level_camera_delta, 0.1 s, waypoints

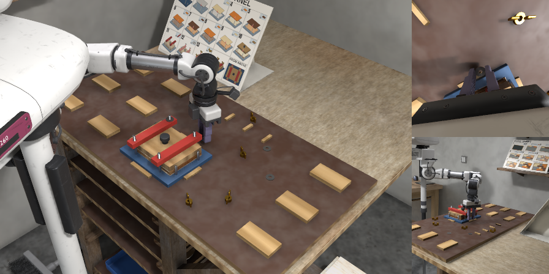R -1 910 1124, 0 100 0, 44 0 -90, 22. Base. Camera 1837, 0 63 77, 100 0 0

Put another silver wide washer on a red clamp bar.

R500451500500501501497 B500500500
